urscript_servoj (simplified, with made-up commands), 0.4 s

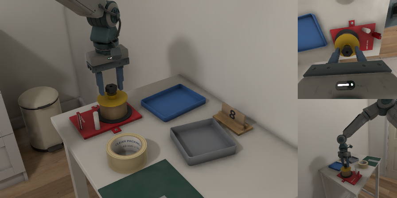R joints 14 33 33 101 -22 53 125, 561 88 959, -1 0 -100, -99 12 1, 48. Torso joints 519. Base. Camera 159 -698 1457, 48 70 -53, 81 -58 -4
servoj([0.2518, 0.5807, 0.5739, 1.7626, -0.3814, 0.9233, 2.1780])
rq_move(143)
set_torso([0.519])
set_base([0.000, 0.000, 0.0000])

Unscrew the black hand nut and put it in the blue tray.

servoj([0.1440, 0.5444, 0.4239, 1.7650, -0.2780, 0.8967, 2.7494])
set_base([0.000, 0.000, -0.0002])
